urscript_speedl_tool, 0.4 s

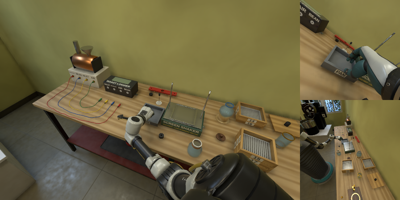R -17 657 606, 19 88 43, 35 -47 81, 26, tips 15 26 125, 24 67 126, 6 67 126, -10 40 66, -21 39 59. Base. Head -42 40. Camera 730, 0 65 76, 100 -1 0

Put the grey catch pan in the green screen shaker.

speedl(in_tool([0.002, -0.041, 0.073, 0.00, 0.00, 0.00]), a=5)
rq_move(186)
set_thumb([0.000, 0.000, 0.000])
set_index([0.000, 0.000, 0.000])
set_middle([0.000, 0.000, 0.000])
set_ring([0.000, 0.000, 0.000])
set_little([0.000, 0.000, 0.000])
set_base([0.000, 0.000, 0.000])
set_head([0.00, 0.00])
